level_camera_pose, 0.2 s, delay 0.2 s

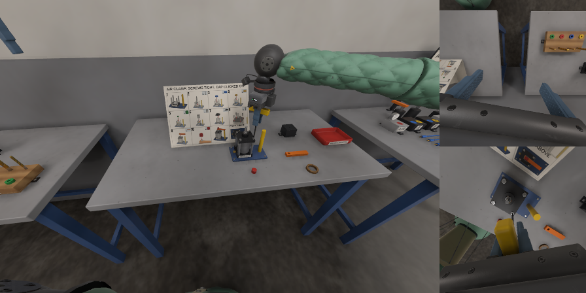R 149 301 507, 0 100 0, 62 0 78, 17. L -599 55 466, 0 100 0, -99 0 10, 110. Base. Camera 502, 0 65 76, 100 0 0
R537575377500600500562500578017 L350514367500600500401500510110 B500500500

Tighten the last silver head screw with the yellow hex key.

R537575377500600500479500598001 L350514366500600500401500510110
